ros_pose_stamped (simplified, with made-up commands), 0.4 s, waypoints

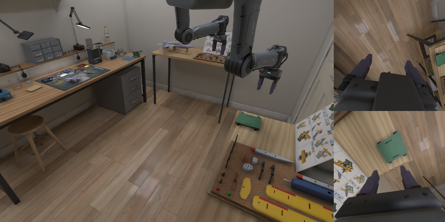R 427 -121 1062, 0 0 -100, -34 94 0, 60. L 448 383 1144, 0 0 -100, 0 -100 0, 94. Base. Camera -464 -789 1534, 33 77 -55, 92 -38 1
right_pose: {position: {x: 0.4267, y: -0.1212, z: 1.0616}, orientation: {x: 0.171, y: -0.985, z: 0.000, w: 0.000}}
right_gripper: {position: 0.0597}
left_pose: {position: {x: 0.4484, y: 0.3831, z: 1.1445}, orientation: {x: 1.000, y: 0.000, z: 0.000, w: 0.000}}
left_gripper: {position: 0.0940}
base: {forward: 0.0000, left: 0.0000, turn_left: 0.000}

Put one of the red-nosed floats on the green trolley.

right_pose: {position: {x: 0.3814, y: -0.1931, z: 1.0185}, orientation: {x: 0.412, y: -0.911, z: -0.001, w: 0.000}}
right_gripper: {position: 0.0401}
left_pose: {position: {x: 0.4484, y: 0.3829, z: 1.1444}, orientation: {x: 1.000, y: 0.000, z: 0.000, w: 0.000}}
base: {forward: 0.0000, left: 0.0001, turn_left: 0.000}
